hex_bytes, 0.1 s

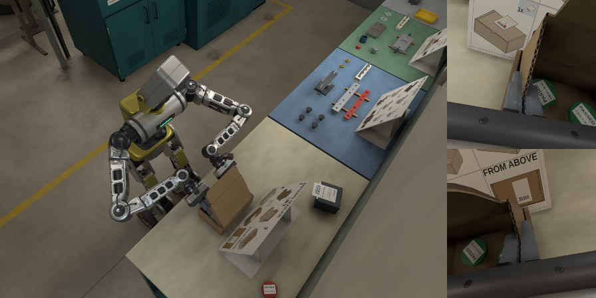R 21 1312 579, 63 55 -55, -67 3 -74, 2. L 148 1337 738, 68 50 -53, -60 -3 -80, 2. Base. Camera 1444, 5 82 57, 100 -6 0

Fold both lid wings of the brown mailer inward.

8058027FD7FC7F87FDDAA800800800800800800FFF800800800
